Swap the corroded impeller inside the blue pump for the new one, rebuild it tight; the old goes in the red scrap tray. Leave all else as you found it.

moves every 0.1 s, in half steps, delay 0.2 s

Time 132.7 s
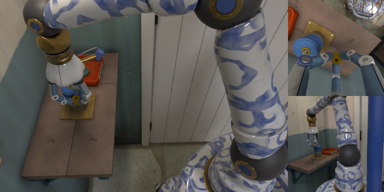C551 R448620351500600499508499400017t500485645i515508646m485508646e525541331

R472506556500468500500
R484516534501470501500
R493514513501482501500
hold
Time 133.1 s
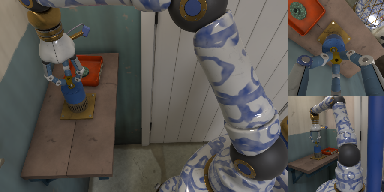C551 R442620364500600499530499405017t500485645i515508646m485508646e519549339

R500500500
hold
hold
R500504500
R503510500
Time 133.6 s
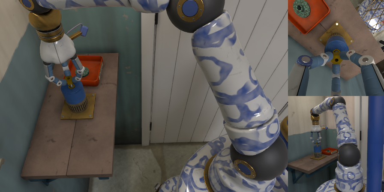C551 R442621364500600499533500406017t500485645i515508646m485508646e519549340

R503512500
R500512500
R500512500
R500510500500506500500
